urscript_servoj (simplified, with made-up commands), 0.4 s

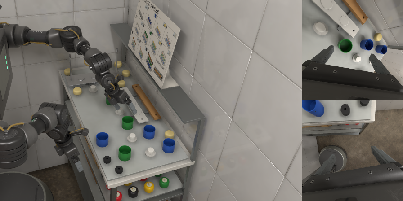R joints 116 63 -117 134 -68 -5 -47, 429 -352 110, 23 11 -97, 43 -90 0, 110. L joints 98 -12 -99 55 -73 -14 20, 677 -62 129, 49 -1 -87, 59 -73 34, 110. Torso joints 719. Base. Camera 475 -1396 1219, 19 78 -60, 98 -17 9
right: servoj([2.0277, 1.1048, -2.0499, 2.3409, -1.1926, -0.0797, -0.8211])
right: rq_move(0)
left: servoj([1.7071, -0.2131, -1.7360, 0.9664, -1.2781, -0.2507, 0.3562])
left: rq_move(0)
set_torso([0.719])
set_base([0.000, 0.000, 0.0000])

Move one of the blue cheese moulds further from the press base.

right: servoj([2.0344, 1.1108, -2.0487, 2.3568, -1.1971, -0.0824, -0.8115])
left: servoj([1.7124, -0.2060, -1.7292, 0.9946, -1.2882, -0.2603, 0.3754])
set_base([0.050, 0.000, 0.0015])
